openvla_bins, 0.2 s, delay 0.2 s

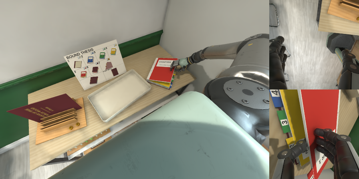R 336 -182 901, -55 24 80, -74 -58 -34, 9, tips 0 -16 146, 23 10 144, 0 10 144, -23 11 144. L -669 293 312, 0 53 85, 85 -44 27, 126, tips 0 76 145, 23 -74 147, 0 -74 147, -23 -74 147. Base. Head -32 58. Camera 1552, 0 -52 -85

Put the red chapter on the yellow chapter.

129 134 137 125 132 125 70 128 123 128 128 135 129 128 136 129 128 137 129 128 128 128 128 128 128 255 128 128 128 128 128 128 128 128 128 128 128 128 128 128 128 128 128
